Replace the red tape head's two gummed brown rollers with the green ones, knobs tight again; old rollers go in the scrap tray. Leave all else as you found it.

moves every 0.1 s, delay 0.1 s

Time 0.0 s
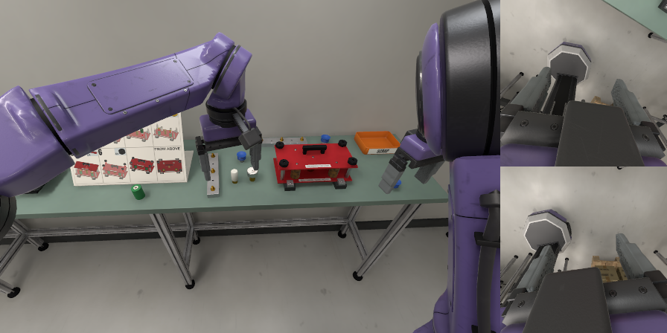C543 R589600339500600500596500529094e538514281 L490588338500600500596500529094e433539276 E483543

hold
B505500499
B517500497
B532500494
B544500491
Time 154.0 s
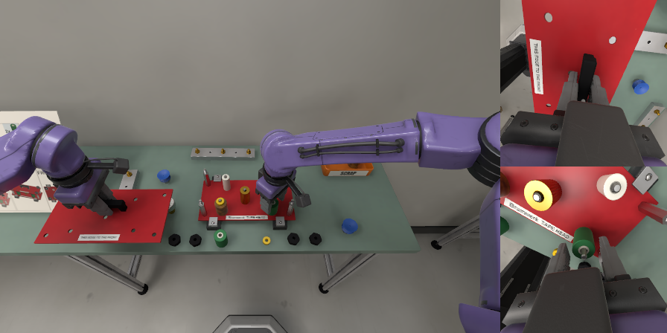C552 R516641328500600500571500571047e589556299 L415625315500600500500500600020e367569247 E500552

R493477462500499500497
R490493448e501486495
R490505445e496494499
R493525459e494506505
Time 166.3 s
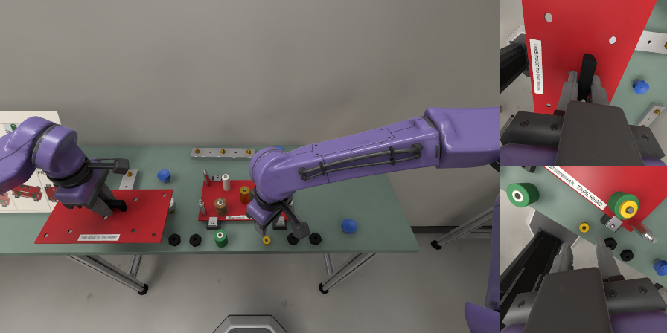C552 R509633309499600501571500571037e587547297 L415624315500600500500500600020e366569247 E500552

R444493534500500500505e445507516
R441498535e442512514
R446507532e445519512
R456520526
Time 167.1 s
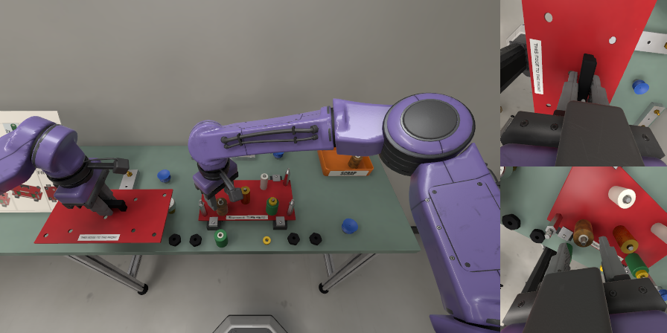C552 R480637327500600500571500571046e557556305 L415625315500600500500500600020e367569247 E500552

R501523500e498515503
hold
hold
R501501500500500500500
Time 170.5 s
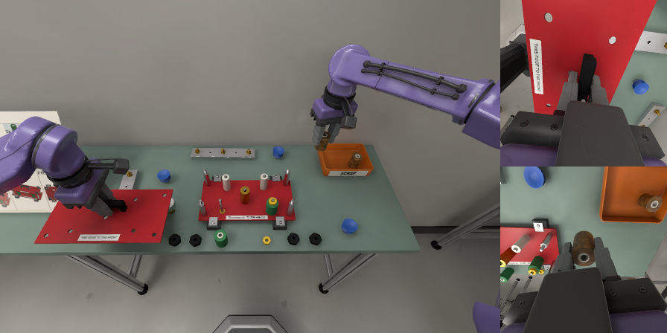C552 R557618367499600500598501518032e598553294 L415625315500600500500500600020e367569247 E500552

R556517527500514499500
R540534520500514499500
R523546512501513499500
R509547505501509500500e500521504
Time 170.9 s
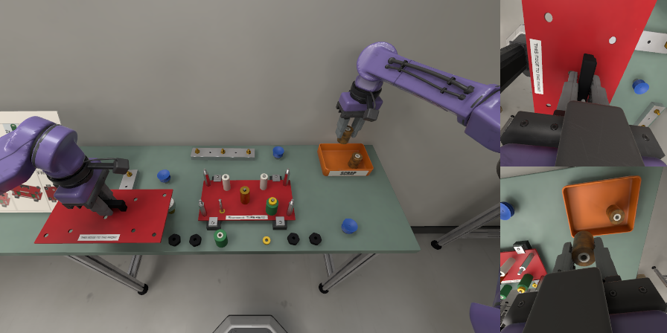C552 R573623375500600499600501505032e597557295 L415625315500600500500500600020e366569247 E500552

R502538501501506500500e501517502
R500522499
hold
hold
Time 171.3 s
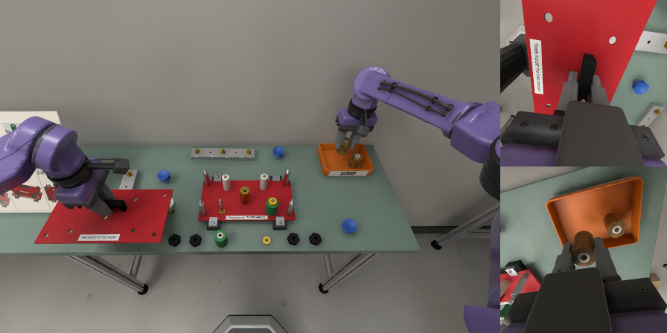C552 R575636376500600500600500496032e597563297 L415625315500600500500500600020e367569246 E500552

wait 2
R500500500
R500501500
R499508499
R498517498
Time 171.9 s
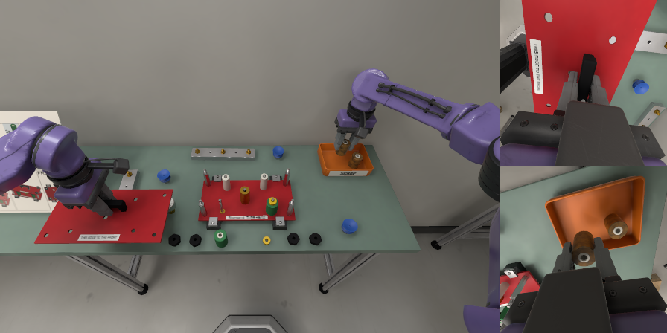C552 R575637376500600500600500495032e597563297 L415625315500600500500500600020e367569247 E500552

R497527497
R497531497
R498529498
R499524498
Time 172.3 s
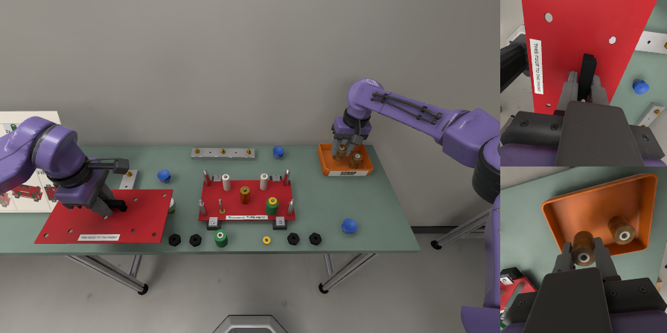C552 R574644375500600500600500496032e596566298 L415625315500600500500500600020e367569247 E500552

R499518499
R499514499
R500508499
hold
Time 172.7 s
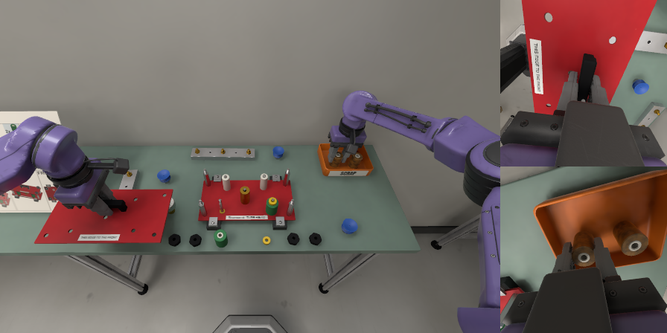C552 R574652375500600500600500496032e595569299 L415625315500600500500500600020e367569247 E500552

hold
hold
R500501499500500500514
hold
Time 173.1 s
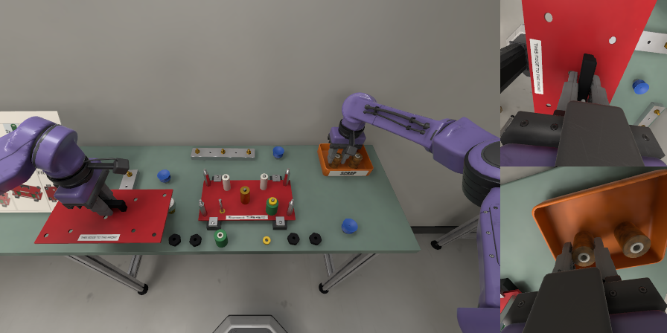C552 R574653375500600500600500496032e595570299 L415625315500600500500500600020e367569247 E500552

hold
hold
R501495500e502501499
R501484500e504495497
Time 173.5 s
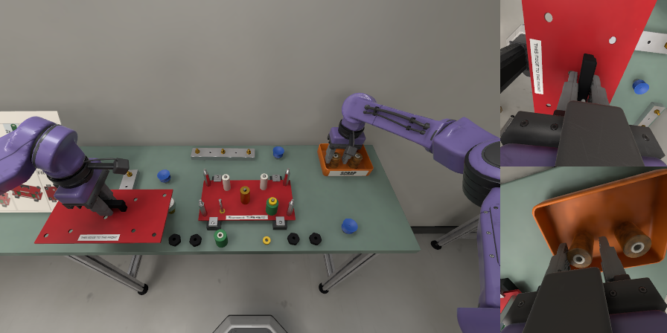C552 R574653375500600500600500496046e595569299 L415625315500600500500500600020e367569247 E500552

R501469500e505488497
R501455500e505479495
R497446497e506475493
R492441493e506472492
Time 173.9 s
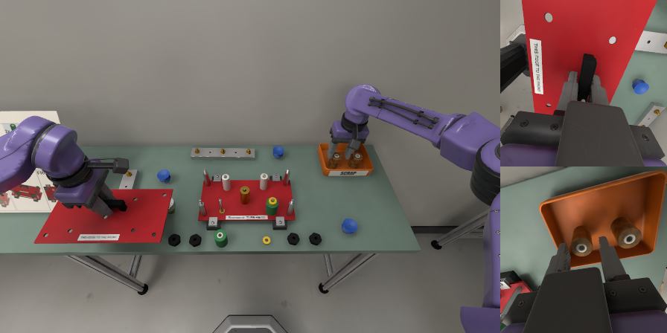C552 R574644375500600500600500495046e597566297 L415624315500600500500500600020e367569246 E500552

R480450485500499500503
R466467475
R454484465
R447494460499499500500e501483494
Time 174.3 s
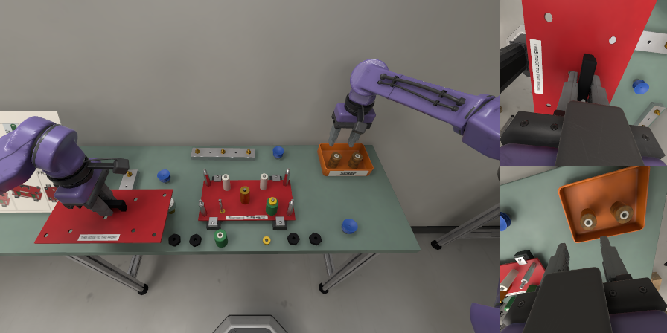C552 R566627370500600501600500496049e599555293 L415625315500600500500500600020e366569247 E500552

R445499458e498487497
R444500458e494487499
R444501458499499500503e490487501
R444500459e486487503
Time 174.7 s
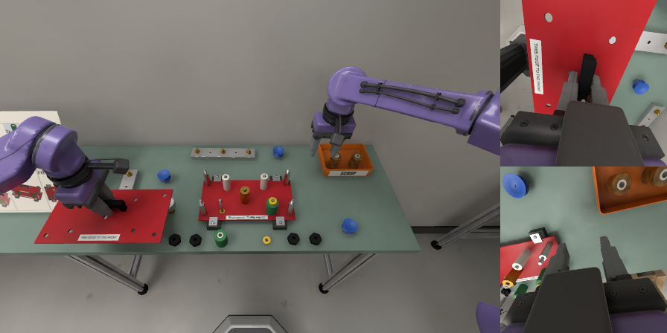C552 R550626358500600501600500497049e599552292 L415625315500600500500500600020e367569247 E500552

R444501458e483488505
R444500458e479487506
R445500458e476488507
R445500459500499501500e473488507
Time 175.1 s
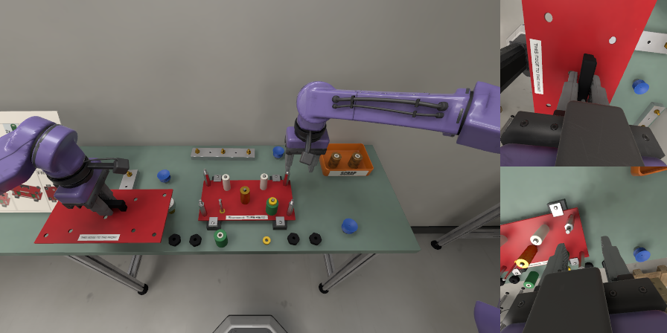C552 R531627345501600500600499498052e594547294 L415625315500600500500500600020e367569247 E500552

R445500459500499501503e469488507
R445500458e466489507
R445500458500499500504e462489507
R445499459e459490506
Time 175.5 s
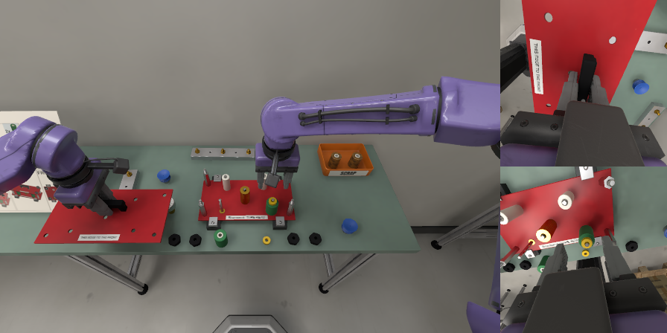C552 R513626331500600500600500498055e583543296 L415624315500600500500500600020e367569247 E500552

R445500459e457491505
R445500459499499501500e455493503
R448506461e455497502
R453516464499499501503e455503503
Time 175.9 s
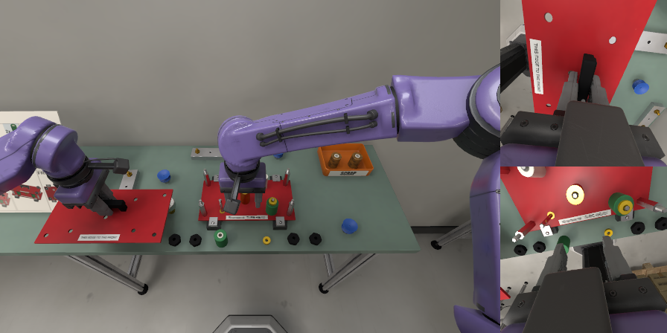C552 R494627318501600501600499499056e569540298 L415625315500600500500500600020e367569247 E500552

R464529472e461512505
R479542484e471520508
R492545493e482523509
R499539499e490520508
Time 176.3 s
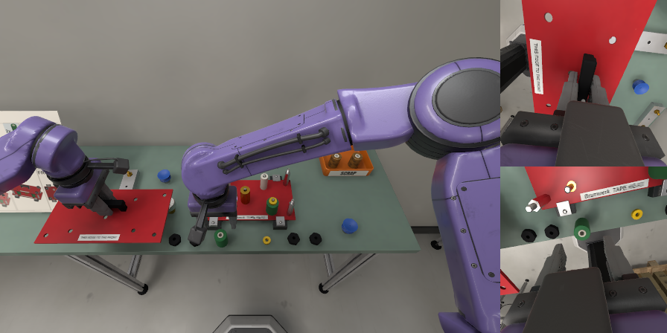C552 R481634308501600500600499500059e555542300 L415625315500600500500500600020e367569247 E500552

R501526500e494514505
R501514500
hold
hold
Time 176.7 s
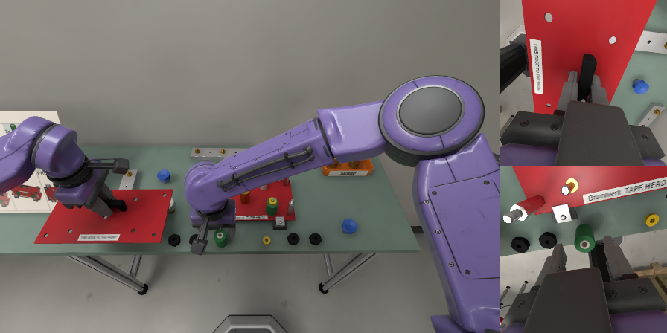C552 R480645307500600499600500500059e552547301 L415624315500600500500500600020e367569246 E500552

hold
hold
R501508499
R501517499
R501522498
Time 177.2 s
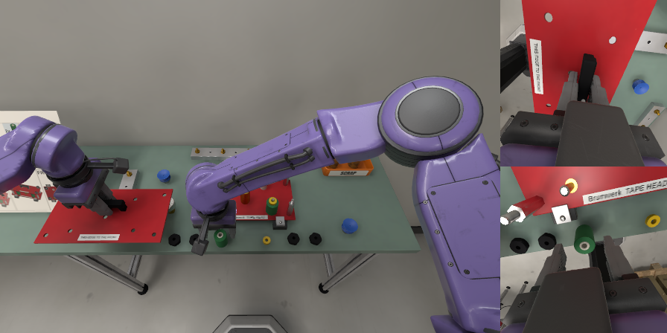C552 R480646308500600500600500500059e552548302 L415624315500600500500500600020e367569247 E500552

R501521499
R501514499e497509503
Re499506502
hold
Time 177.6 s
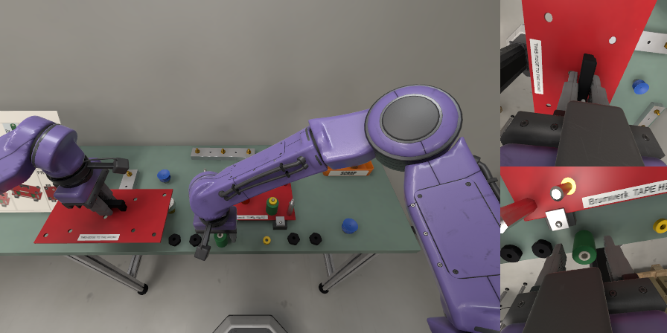C552 R480653307500600499600500500059e550552303 L415624315500600500500500600020e367569247 E500552

hold
hold
R500500500501500500460
R500500500501500500460
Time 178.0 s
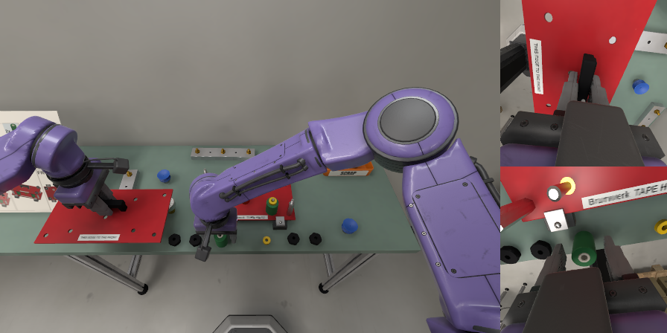C552 R480653307500600500600500500059e550552303 L415624315500600500500500600020e367569247 E500552

R501500500500500500460
R501500499500500500490
R501494500500500500490
R500485499500500500490
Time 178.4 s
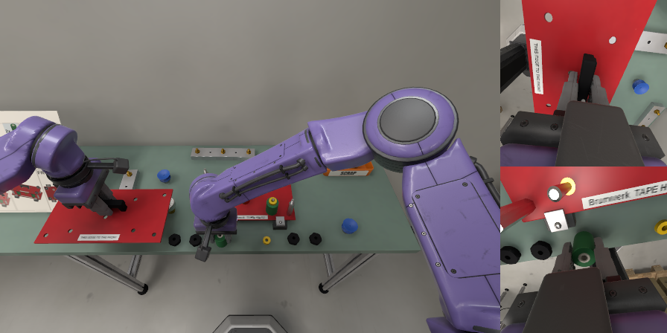C552 R480653307500600500600500500032e550552303 L415624315500600500500500600020e367569247 E500552

R500472500e508485496
R500460499e512480494
R501450499500497500500e515477493
R501445499500491500500e516477492
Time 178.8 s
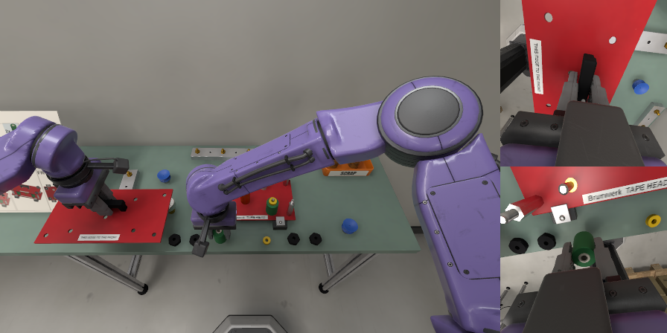C552 R480644307500600500600500500032e552547301 L415625315500600500500500600020e367569247 E500552

R501444504500481500500e517483494
R500446514500469500500e516493498
R499457529500461500500e513506503
R498474545500459500500e506520509
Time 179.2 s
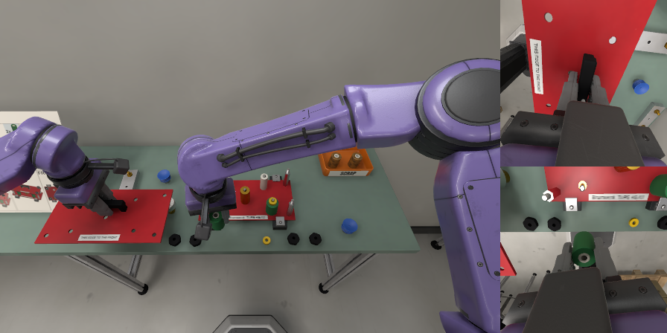C552 R480626310499600500597500524032e558542300 L415625315500600500500500600020e367569247 E500552

R498493550500461499500e499529512
R499508545500465500500
R500517531501473500500
R500518516501483500500
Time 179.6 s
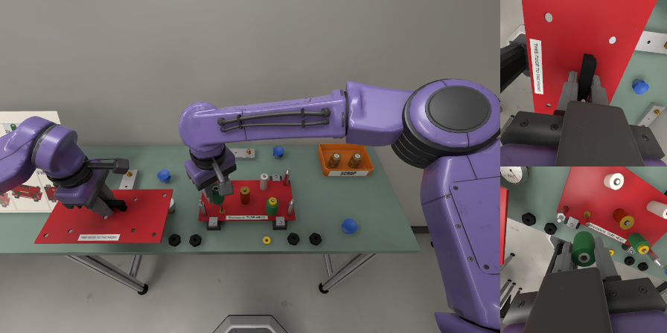C552 R480623325500600499577501563032e559549302 L415625315500600500500500600020e367569246 E500552

R500517505
R500515500
R501514499
R501512500
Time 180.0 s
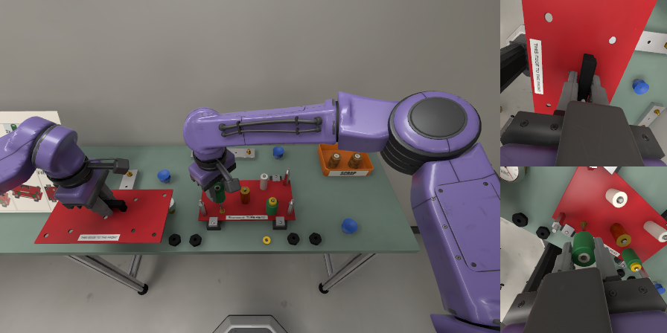C552 R479629328500600500571500571032e558554304 L415625315500600500500500600020e367569247 E500552

R501509500
hold
R500503499
hold
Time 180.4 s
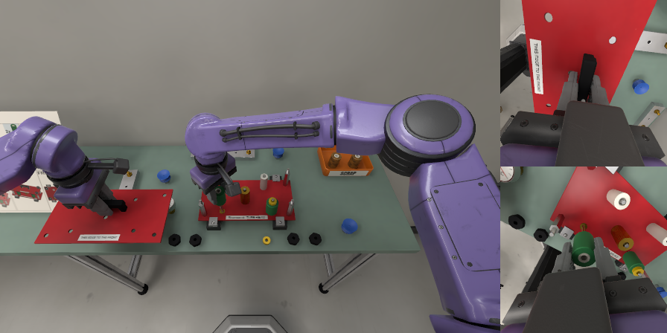C552 R479632328500600500570500571032e558556305 L415625315500600500500500600020e367569247 E500552

hold
hold
R500507500e501508502
R500516500
R500525500
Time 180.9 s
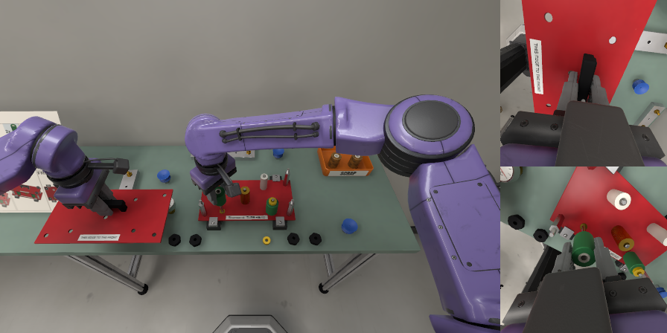C552 R479633328500600500570500571032e558556305 L415625315500600500500500600020e367569247 E500552

R500529500
R500527500
R500522499
R500517500e498513502
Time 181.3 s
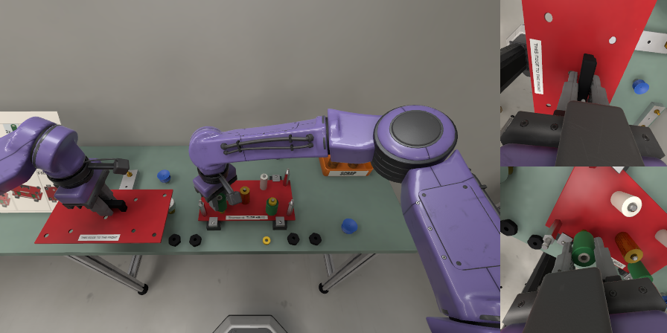C552 R479641328500600500570500571032e557561306 L415625315500600500500500600020e367569247 E500552

R500513500e500509501
Re500507501
hold
hold
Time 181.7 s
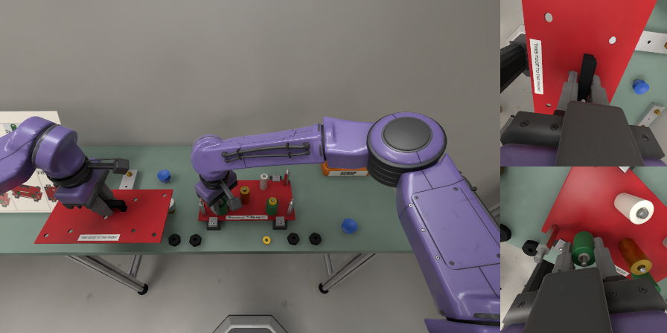C552 R479646328500600500570500571032e556564306 L415625315500600500500500600020e367569247 E500552

hold
R500500499500500500514
hold
hold
hold
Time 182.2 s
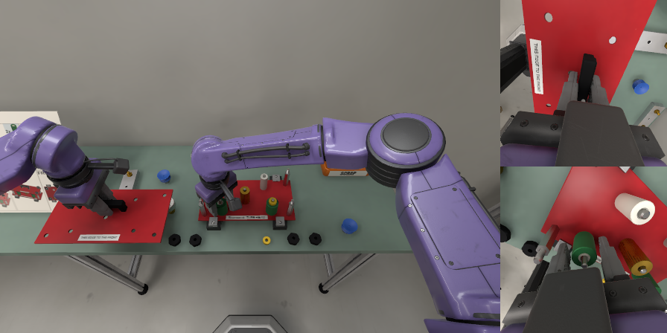C552 R479647328500600500571500571046e556565306 L415625315500600500500500600020e367569247 E500552

R501494500
R501482500
R501467500
R501453499e507477496
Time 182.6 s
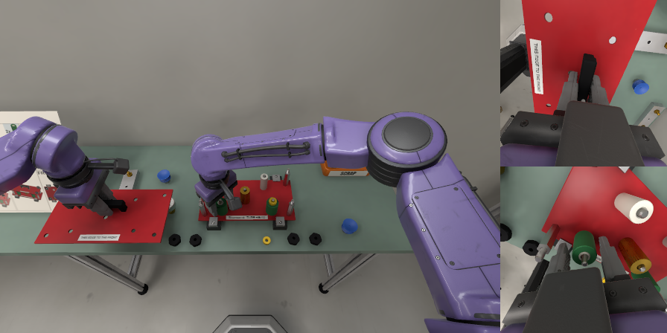C552 R479645328500600500571500571046e556563306 L415625315500600500500500600020e367569247 E500552

R512454492500500500497
R531467480
R548483471
R558493465e558484489
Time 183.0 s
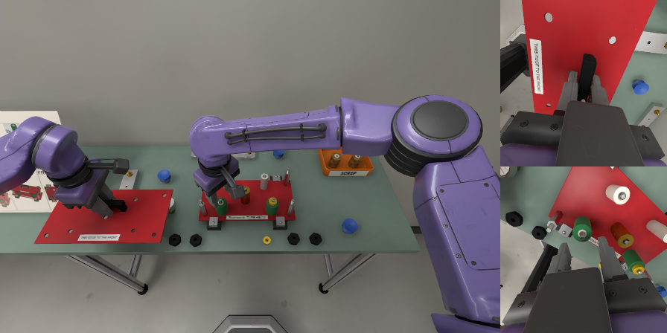C552 R483631326500600501571500571043e562555305 L415625315500600500500500600020e367569247 E500552

R562499462499500500497e561490485
R562502461e560495482
R552515466e548503485
R536535476e529515494
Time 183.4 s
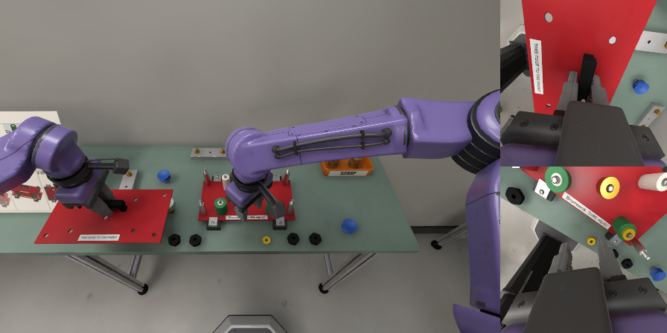C552 R504629312499600501571500571040e586550298 L415625315500600500500500600020e366569247 E500552

R520553487e510526504
R509561494e497533510
R503556498e494530510
R501544498e493525508
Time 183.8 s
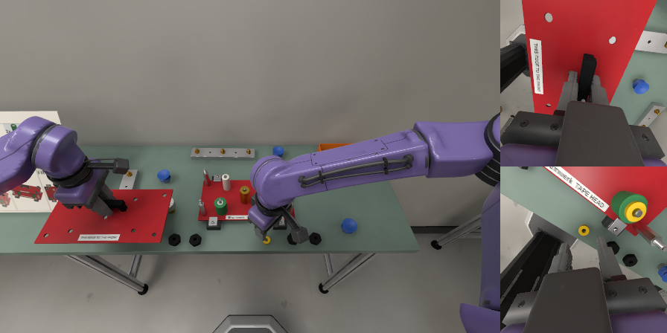C552 R511644308499600500571500571040e589557300 L415624315500600500500500600020e366569247 E500552

R501529499e494517505
R501515499e499508502
Re498504501
hold
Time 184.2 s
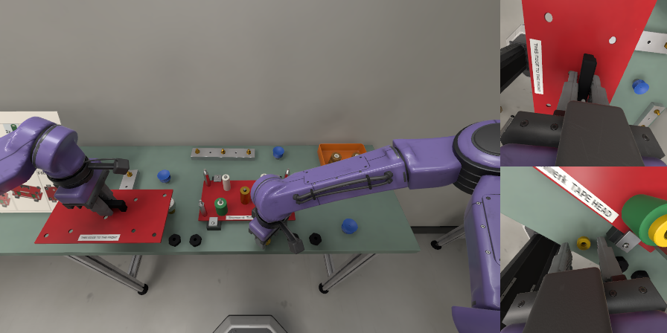C552 R511656308500600500571500571040e587564302 L415625315500600500500500600020e367569247 E500552

hold
hold
R501506499
R501512499
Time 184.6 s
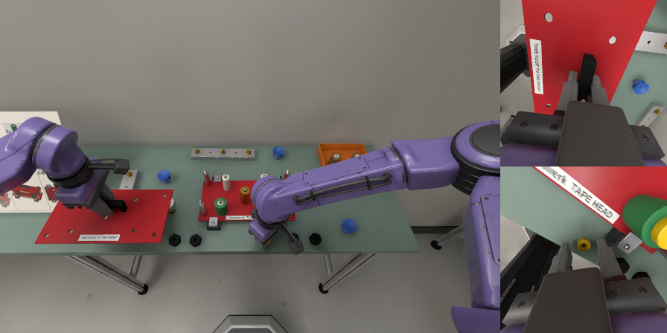C552 R511656308500600500570500571040e587564302 L415625315500600500500500600020e367569247 E500552

R501512499
hold
hold
hold
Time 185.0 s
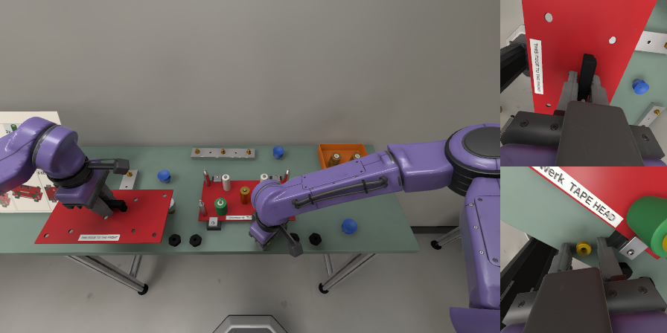C552 R512660308500600500570500571040e586566302 L415625315500600500500500600020e367569247 E500552

hold
R500500499500500500460
hold
hold
hold
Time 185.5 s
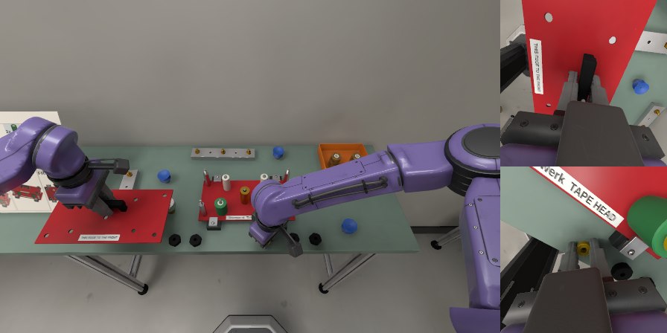C552 R511660307500600500570500571020e586566302 L415625315500600500500500600020e367569247 E500552

R501494500
R501484500e505491497
R500469500e507484495
R500456500e507478493
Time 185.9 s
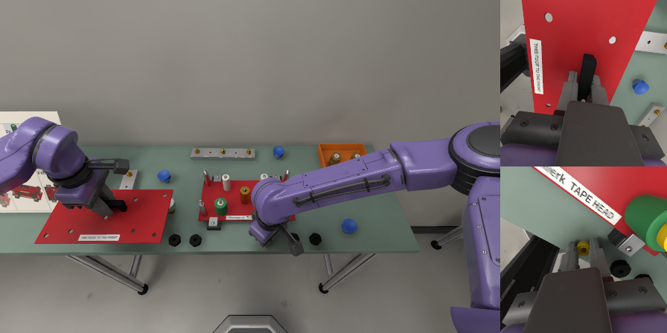C552 R512656308499600500571500571020e587565302 L415625315500600500500500600020e367569247 E500552

R501448499e509470490
R501443499e508468488
R495444502e501469490
R484449510e489474496
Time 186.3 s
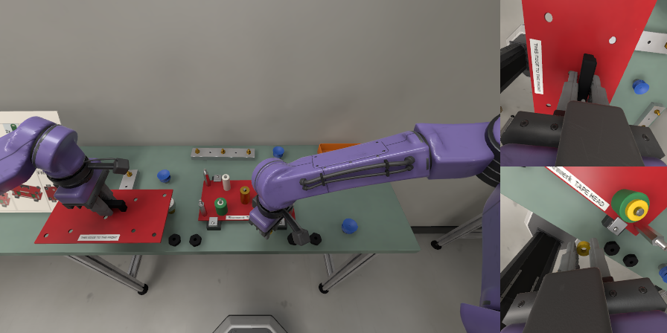C552 R511637308499600500571500571020e590553298 L415624315500600500500500600020e367569247 E500552

R470462518e473481504
R456478527e457493512
R446490533e447503516
R442497535e442510516
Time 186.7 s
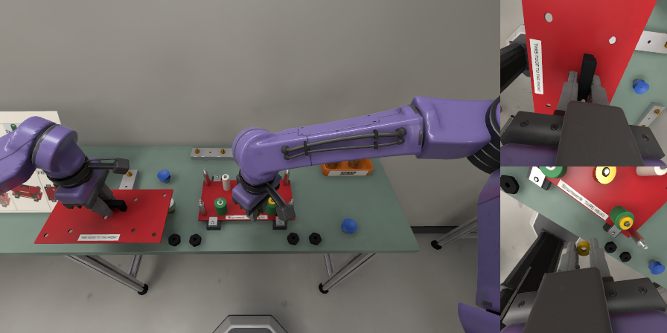C552 R501627314500600499571500571020e583549299 L415624315500600500500500600020e366569247 E500552

R444502534e444515513
R451508530
R463514522502500501500
R479518513
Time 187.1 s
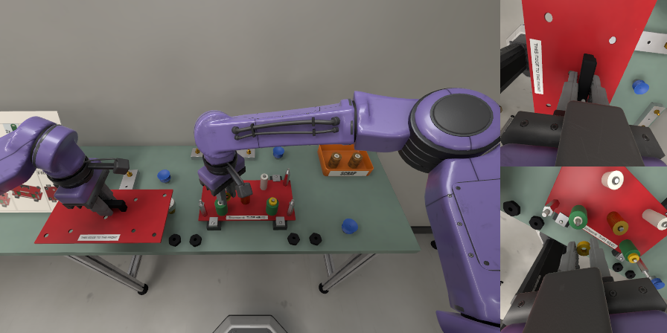C552 R483628325501600499570500571020e564553304 L415625315500600500500500600020e367569247 E500552

R492519505
R499518501
R501515500
R501514500
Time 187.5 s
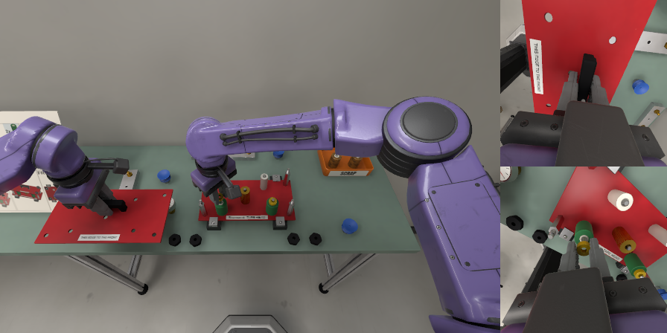C552 R480635327500600500570500571020e558557305 L415625315500600500500500600020e367569247 E500552

R500511500e500509502
hold
hold
hold
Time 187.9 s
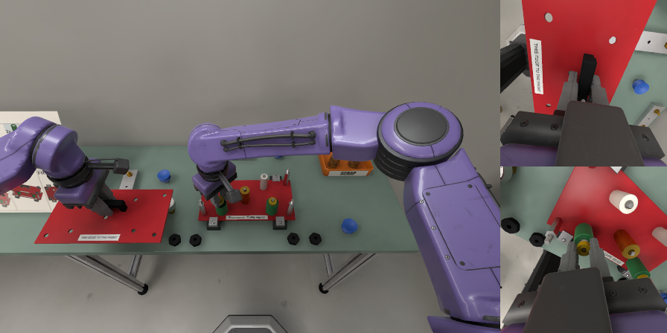C552 R480638328500600501570500571020e557559306 L415625315500600500500500600020e367569247 E500552

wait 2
R500504499
R500507500
R500507500
hold
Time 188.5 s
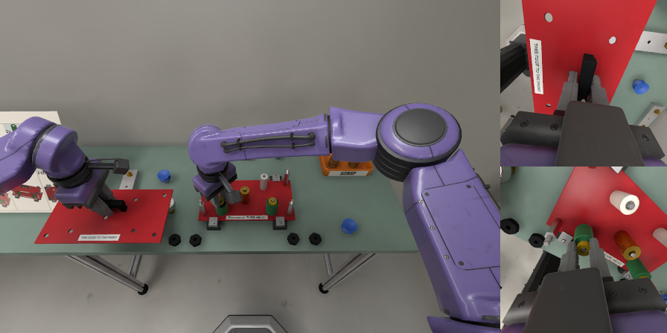C552 R479639328500600500570500571020e557560306 L415625315500600500500500600020e367569247 E500552

hold
hold
R500500499500500500514
hold
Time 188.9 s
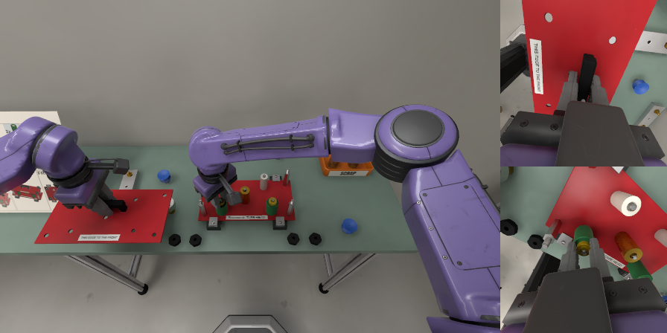C552 R480640328500600501570500571020e557561306 L415625315500600500500500600020e367569247 E500552

hold
R501500500
R501498500
R501488500
R501475500 L502498500
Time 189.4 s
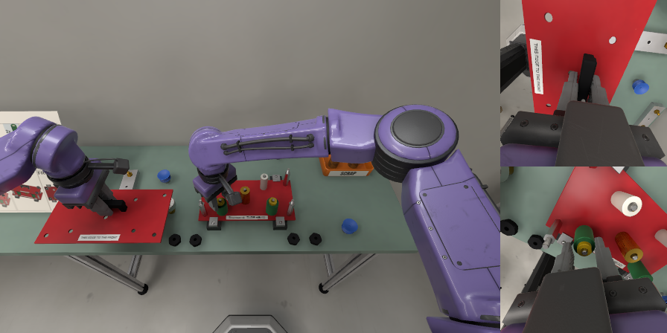C552 R480640328500600500570500571034e557560306 L415625315500600500500500600020e367569247 E500552

R501458499500503500500e505478495 L507498501
R504448499500507500500e508473493 L515498503
R520451496500512500500e522470491 L526497507
R540463494500516500504e538471489 L537497511
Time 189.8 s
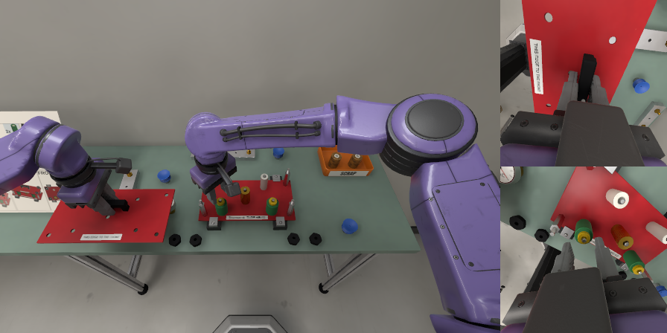C552 R480629328500600501573500569034e559554304 L417625316500600500500500600020e367567248 E500552

R557479491500517500500e553477487 L548497515
R567490490499517500500e559484485 L557497518
R570497488499516500500e563489481 L562497519
R571500488499516500504e563493477 L564497519
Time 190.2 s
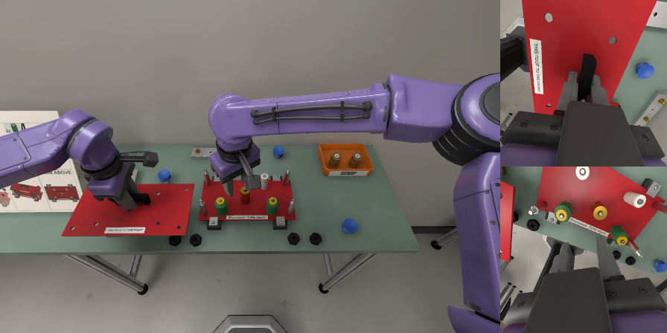C552 R495619325500600501584500554038e574546300 L431624320499600500499500600020e373557261 E500552

R570501487499516499500e561496473 L564497519
R571501487499516499500e560499468 L564497519
R571500487499516499500e558503464 L564497519
R571500488499516500504e558507459 L564497519
